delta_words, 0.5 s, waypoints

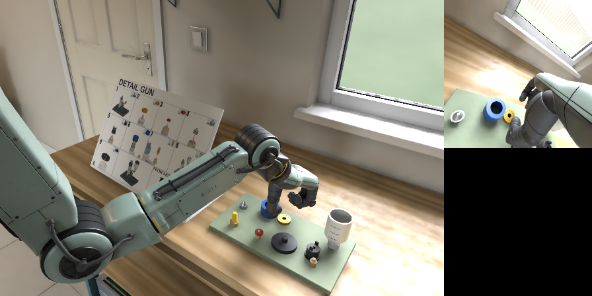R 172 513 618, 4 100 3, 84 -5 54, 26, tips 22 25 129, 22 87 130, 8 53 90, -14 49 80. Camera 565, 1 49 87, 100 -2 0

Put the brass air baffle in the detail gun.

R left 2 down 45 near 1 tipaway 0 open 1t500500500i500499501m500500500r500500499
